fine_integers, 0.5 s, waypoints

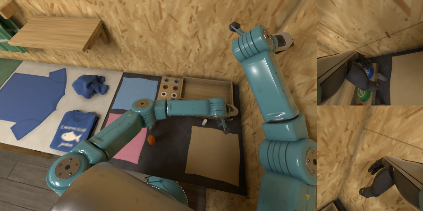R 715 -92 403, 49 -1 -87, 59 -73 34, 58, tips 15 10 124, 21 83 126, 4 83 126. L 578 -98 90, -1 0 -100, -84 55 1, 54, tips 15 -12 125, 21 -81 125, 4 -81 125. Base. Camera 189 11 781, 38 28 -88, 50 -86 -6
71469,-9193,40268,26661,10460,6856,5755,1498,1035,12441,2099,8276,12555,446,8304,12559,57837,-9794,8986,14915,-27542,-36,5437,1519,-1192,12456,2129,-8136,12544,407,-8121,12533,0,0,0

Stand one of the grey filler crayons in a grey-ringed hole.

71473,-9161,40263,26660,10466,6858,5802,1506,1044,12443,2095,8295,12556,354,8326,12562,57839,-10286,7622,14914,-27569,15,5488,1511,-1185,12454,2102,-8155,12543,406,-8104,12531,-51,38,3
